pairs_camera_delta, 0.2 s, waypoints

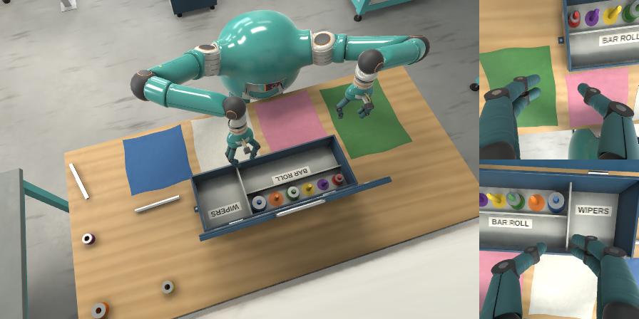R 17 0 1078, 14 65 74, -92 36 -14, 39, tips 0 -29 145, 12 27 147, -12 28 147. L 408 -166 1111, 6 55 83, -99 14 -2, 58, tips 0 38 145, 12 -37 147, -12 -37 147. Base. Camera 1180, -2 -39 -92

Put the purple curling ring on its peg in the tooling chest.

R: position x=-1 y=+0 z=+0 rotation rx=+0.0 ry=+0.1 rz=+0.0 thumb thumb_x=+0 thumb_y=+0 thumb_z=+0 index index_x=+0 index_y=+0 index_z=+0 middle middle_x=+0 middle_y=+0 middle_z=+0 | L: position x=-1 y=-1 z=+0 rotation rx=+0.0 ry=+0.1 rz=+0.0 grip=-1 thumb thumb_x=+0 thumb_y=+0 thumb_z=+0 index index_x=+0 index_y=+0 index_z=+0 middle middle_x=+0 middle_y=+0 middle_z=+0 | base forward=-3 left=-15 turn_left=+2.1
